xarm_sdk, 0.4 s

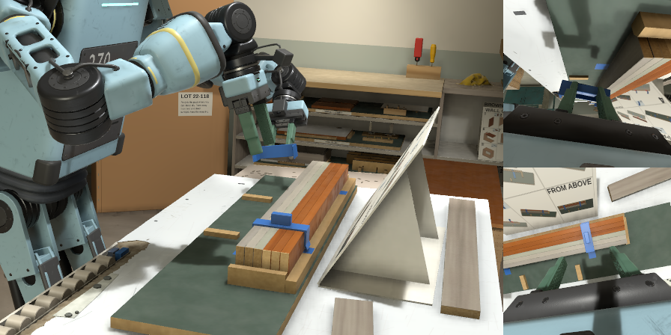R 493 -214 229, 33 0 -94, 1 -100 0, 80. L 416 259 116, 9 -70 -71, 98 -6 19, 35. Base. Camera 799 -1407 494, -25 94 -25, 96 27 5
right.set_servo_cartesian([492.6, -214.4, 228.8, 179.8, -19.1, 0.4])
right.set_gripper_position(617)
left.set_servo_cartesian([415.8, 259.3, 115.5, 164.9, 42.7, 76.0])
left.set_gripper_position(268)
base.move(0.0, 0.0, 0.0)

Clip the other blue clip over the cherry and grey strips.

right.set_servo_cartesian([492.8, -214.5, 228.2, 179.8, -19.1, 0.4])
left.set_servo_cartesian([427.2, 250.5, 148.3, 144.8, 30.4, 41.8])
left.set_gripper_position(0)
